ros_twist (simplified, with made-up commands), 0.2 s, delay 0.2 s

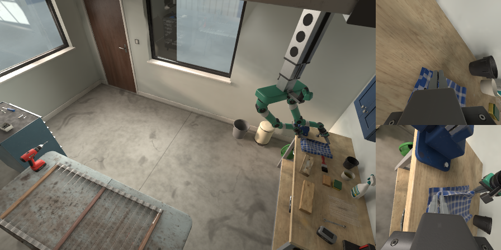R 232 375 927, 24 65 -72, 53 53 66, 4. L 407 598 925, 64 33 -69, 76 -13 64, 2. Base. Camera 1089 -1483 2569, -65 29 -70, 38 93 3

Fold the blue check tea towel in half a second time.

right_twist: {linear: {x: -0.021, y: 0.015, z: -0.023}, angular: {x: -0.08, y: -0.15, z: 0.21}}
right_gripper: {position: 0.000}
left_twist: {linear: {x: -0.019, y: 0.015, z: -0.021}, angular: {x: -0.16, y: -0.03, z: 0.21}}
left_gripper: {position: 0.000}
cmd_vel: {linear: {x: 0.000, y: 0.000}, angular: {z: 0.00}}
